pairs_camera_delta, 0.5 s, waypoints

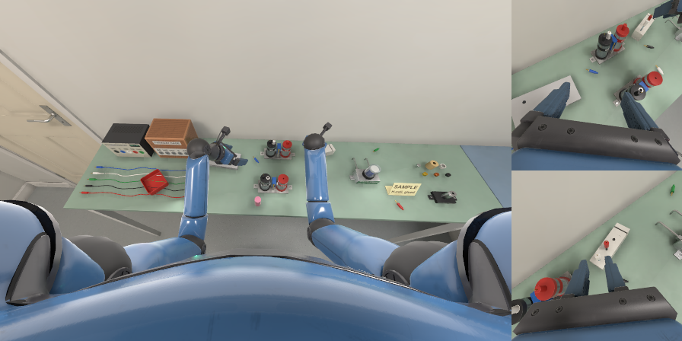R 292 -126 868, 33 -11 94, 86 44 -25, 31. L -84 -68 776, 46 0 89, 70 62 -36, 94. Base. Camera 832, 0 -51 -86

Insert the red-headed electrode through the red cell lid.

R: position x=+44 y=-21 z=+19 rotation rx=+0.0 ry=+3.5 rz=+5.6 | L: position x=+0 y=+0 z=+0 | base forward=+0 left=+0 turn_left=+0.0
